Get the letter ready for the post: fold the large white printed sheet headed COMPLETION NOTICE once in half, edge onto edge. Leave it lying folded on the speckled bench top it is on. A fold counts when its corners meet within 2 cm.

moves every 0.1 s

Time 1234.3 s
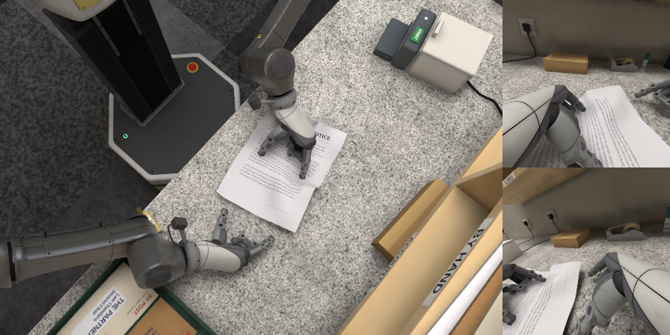C577 R491726273538567564585504447071t509492633i516610635m507547580r489544571e372653254 L511730309471579446410497544065t509507633i516398637m507453580r489457572e532686431

Li499502500
Li499501500
hold
hold
Li499500500
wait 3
Li499499500
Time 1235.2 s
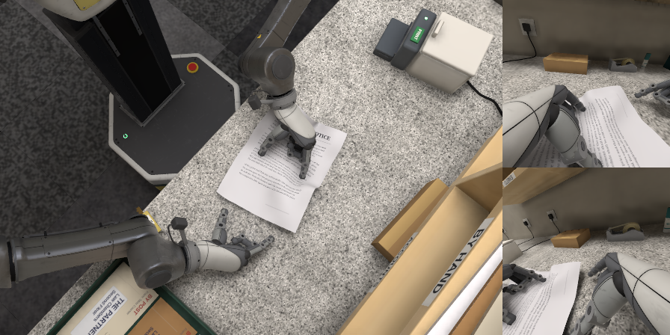C577 R491726273538567564585504447071t509492633i516610635m507547580r489544571e372653254 L511730309471579446410497544065t509506633i516398637m507453580r489457572e532686431

hold
Li499498499
Li499497499
Lt500498501i499495498
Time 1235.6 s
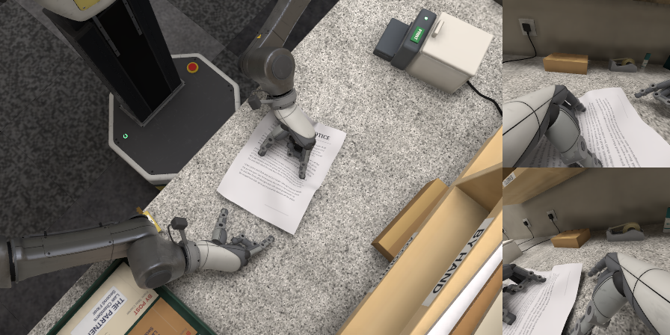C577 R491726273538567564585504447071t509492633i516610635m507547580r489544571e372653254 L511730309471579446410497544064t509506633i516398637m507453580r489457572e532686431

Li499493498
Li499492497
Li499491497
Li499491497
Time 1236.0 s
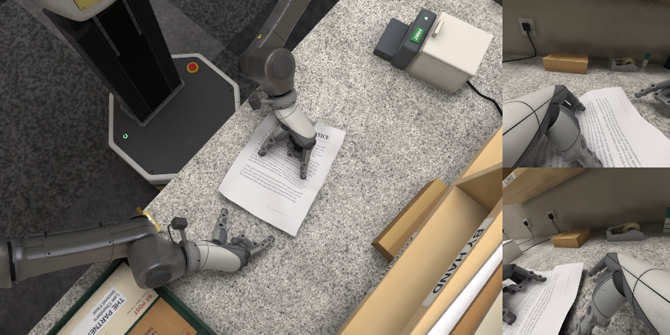C577 R491726273538567564585504447071t509492633i516610635m507547580r489544571e372653254 L511730309471579446410497544065t509506634i516396636m507453580r489457572e532686431

Li499490496
Li500490497
Li500492497
hold
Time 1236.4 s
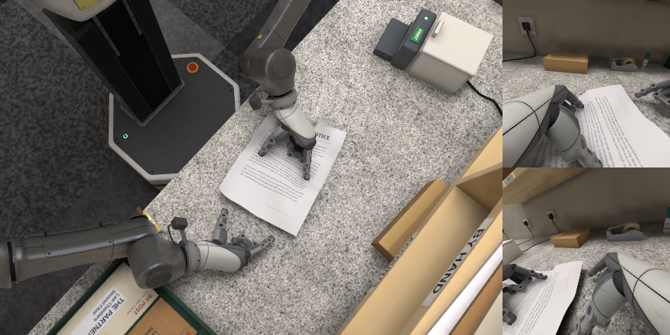C577 R491726273538567564585504447071t509492633i516610635m507547580r489544571e372653254 L511730309470579446410496544070t509506634i516387634m507453580r489457572e532685431

Li500501500
Li500501500
hold
hold
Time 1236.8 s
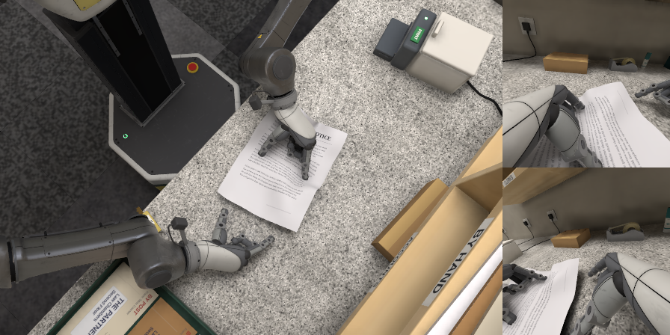C577 R491726273538567564585504447071t509492633i516610635m507547580r489544571e372653254 L511730309470579446410497544068t509506634i517391635m507453580r489457572e532685431

hold
hold
hold
Li499496499
hold
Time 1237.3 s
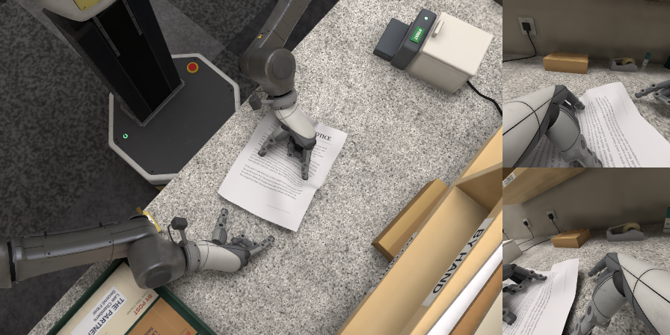C577 R491726273538567564585504447071t509492633i516610635m507547580r489544571e372653254 L511730309470579446410497544068t509506634i516391635m507453580r489457572e532685431

hold
Li500497499
hold
hold
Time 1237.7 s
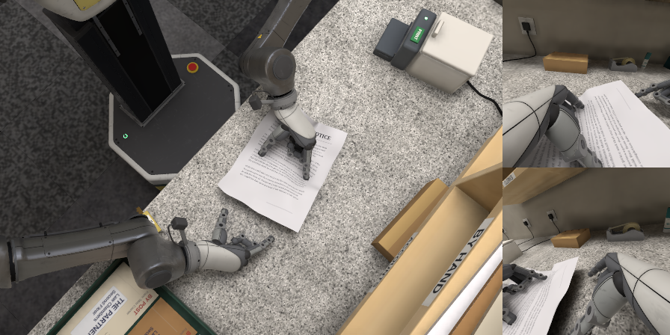C577 R491726273538567564585504447071t509492633i516610635m507547580r489544571e372653254 L511730309470579446410496544069t509506634i516389635m507453580r489457572e532685431

hold
hold
hold
Li499500500
hold
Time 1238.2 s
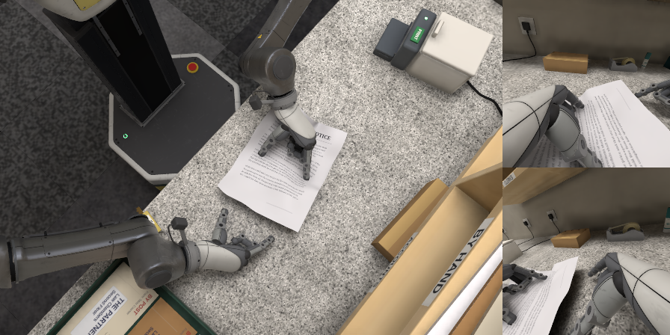C577 R491726273538567564585504447071t509492633i516610635m507547580r489544571e372653254 L511730309470579446410496544069t509506634i516388634m507453580r489457572e532685431

R501502504
R503507508501500500500
R505508511502500499500
R506507511502500499500 Li500501500
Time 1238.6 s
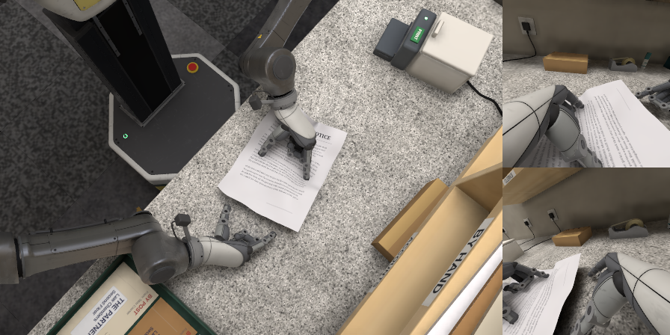C577 R492728276538565566585504447071t509492633i516610635m507547580r489544571e373656255 L511730309470579446410496544069t509506634i516388634m507453580r489457572e532685431

R506504511501500499500
R506501512
R506499512
R506499511
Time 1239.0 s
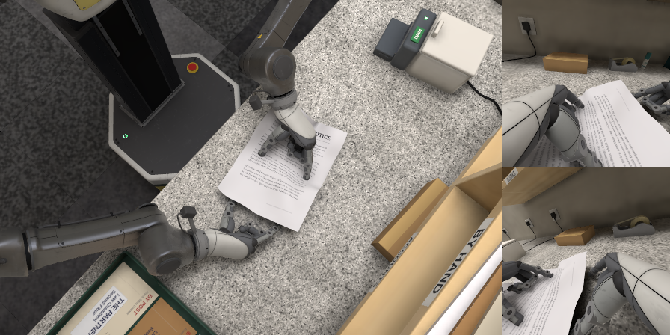C577 R495729280538564566585504447071t509492633i516610635m507547580r489544571e374660257 L511730309470579446410496544069t509506634i516389634m507453580r489457572e532685431

R505497511 Li500501501
R504494509499500501500
R503489507498500501500
R503484506498500501500
